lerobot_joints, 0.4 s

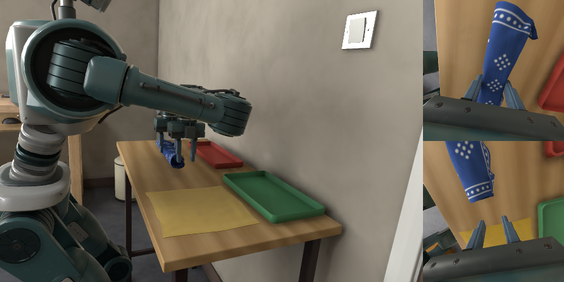R joints 76 12 -87 105 76 -94 5, 359 24 88, 1 -1 -100, 100 -5 1, 36. L joints 77 56 -92 126 76 -84 -22, 352 204 68, 0 1 -100, 100 -4 0, 45. Torso joints 382. Base. Camera 54 -825 376, 41 88 -24, 91 -40 7
{"right_j1.pos": 75.9, "right_j2.pos": 12.1, "right_j3.pos": -87.2, "right_j4.pos": 104.8, "right_j5.pos": 76.2, "right_j6.pos": -93.8, "right_j7.pos": 4.6, "right_grip.pos": 33, "left_j1.pos": 77.1, "left_j2.pos": 56.1, "left_j3.pos": -92.4, "left_j4.pos": 125.7, "left_j5.pos": 76.2, "left_j6.pos": -84.4, "left_j7.pos": -21.7, "left_grip.pos": 41, "t1.pos": 381.9, "forward.pos": 0.0, "left.pos": 0.0, "turn_left.pos": 0.0}

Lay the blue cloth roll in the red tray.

{"right_j1.pos": 75.8, "right_j2.pos": 15.1, "right_j3.pos": -87.1, "right_j4.pos": 107.5, "right_j5.pos": 76.2, "right_j6.pos": -93.8, "right_j7.pos": 4.2, "right_grip.pos": 33, "left_j1.pos": 77.6, "left_j2.pos": 56.0, "left_j3.pos": -91.5, "left_j4.pos": 122.6, "left_j5.pos": 77.7, "left_j6.pos": -84.1, "left_j7.pos": -24.5, "left_grip.pos": 39, "t1.pos": 381.9, "forward.pos": 0.1, "left.pos": -0.1, "turn_left.pos": 0.0}
